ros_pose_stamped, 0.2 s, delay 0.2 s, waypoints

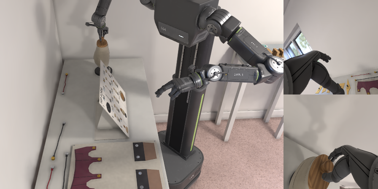R 99 -625 274, 0 0 -100, -79 -61 0, 41, tips 12 12 104, 20 65 105, 6 66 105, -8 34 53, -18 33 47. L 471 260 463, 50 -35 -79, -81 14 -57, 81, tips 13 10 103, 20 -89 104, 5 -89 105, -8 -33 56, -18 -33 50. Base. Camera 1168 784 1124, -58 -54 -60, -70 71 4
right_pose: {position: {x: 0.0987, y: -0.6248, z: 0.2741}, orientation: {x: -0.898, y: 0.439, z: -0.001, w: 0.001}}
right_gripper: {position: 0.0409}
right_thumb: {thumb_x: 0.0122, thumb_y: 0.0120, thumb_z: 0.1044}
right_index: {index_x: 0.0199, index_y: 0.0654, index_z: 0.1052}
right_middle: {middle_x: 0.0056, middle_y: 0.0657, middle_z: 0.1049}
right_ring: {ring_x: -0.0080, ring_y: 0.0337, ring_z: 0.0525}
right_little: {little_x: -0.0178, little_y: 0.0333, little_z: 0.0471}
left_pose: {position: {x: 0.4709, y: 0.2602, z: 0.4629}, orientation: {x: -0.579, y: 0.749, z: -0.307, w: 0.096}}
left_gripper: {position: 0.0806}
left_thumb: {thumb_x: 0.0128, thumb_y: 0.0103, thumb_z: 0.1032}
left_index: {index_x: 0.0197, index_y: -0.0891, index_z: 0.1043}
left_middle: {middle_x: 0.0052, middle_y: -0.0892, middle_z: 0.1054}
left_ring: {ring_x: -0.0085, ring_y: -0.0334, ring_z: 0.0556}
left_little: {little_x: -0.0177, little_y: -0.0327, little_z: 0.0499}
base: {forward: 0.0000, left: 0.0000, turn_left: 0.000}

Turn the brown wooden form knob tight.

right_pose: {position: {x: 0.0994, y: -0.6240, z: 0.2741}, orientation: {x: -1.000, y: -0.031, z: -0.002, w: 0.003}}
right_gripper: {position: 0.0416}
right_thumb: {thumb_x: 0.0122, thumb_y: 0.0129, thumb_z: 0.1044}
right_index: {index_x: 0.0199, index_y: 0.0656, index_z: 0.1052}
right_middle: {middle_x: 0.0056, middle_y: 0.0658, middle_z: 0.1049}
right_ring: {ring_x: -0.0081, ring_y: 0.0338, ring_z: 0.0536}
right_little: {little_x: -0.0179, little_y: 0.0322, little_z: 0.0493}
left_pose: {position: {x: 0.4707, y: 0.2602, z: 0.4631}, orientation: {x: -0.579, y: 0.749, z: -0.307, w: 0.096}}
left_thumb: {thumb_x: 0.0127, thumb_y: 0.0100, thumb_z: 0.1037}
left_index: {index_x: 0.0197, index_y: -0.0887, index_z: 0.1044}
left_middle: {middle_x: 0.0052, middle_y: -0.0894, middle_z: 0.1054}
left_ring: {ring_x: -0.0086, ring_y: -0.0334, ring_z: 0.0549}
left_little: {little_x: -0.0174, little_y: -0.0327, little_z: 0.0499}
base: {forward: -0.0001, left: -0.0004, turn_left: 0.000}
